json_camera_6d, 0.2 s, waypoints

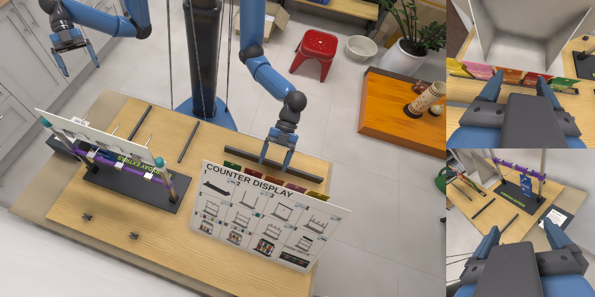R -496 -281 865, 35 92 16, -89 38 -26, 94. L 171 55 857, -31 94 16, -94 -33 11, 72. Base. Camera 1763, 5 -48 -88
{"right": {"position": [-0.496, -0.281, 0.865], "rotation": [0.303, 0.047, -0.952, -0.886, 0.381, -0.264], "gripper": 0.094}, "left": {"position": [0.171, 0.055, 0.857], "rotation": [-0.155, 0.114, -0.981, -0.939, -0.326, 0.111], "gripper": 0.072}, "base": [0.000, 0.000, 0.000]}

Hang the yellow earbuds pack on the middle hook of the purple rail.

{"right": {"position": [-0.496, -0.281, 0.865], "rotation": [0.304, 0.047, -0.952, -0.886, 0.380, -0.264], "gripper": 0.094}, "left": {"position": [0.223, 0.068, 0.860], "rotation": [-0.155, 0.117, -0.981, -0.940, -0.321, 0.111], "gripper": 0.072}, "base": [0.000, 0.000, 0.000]}
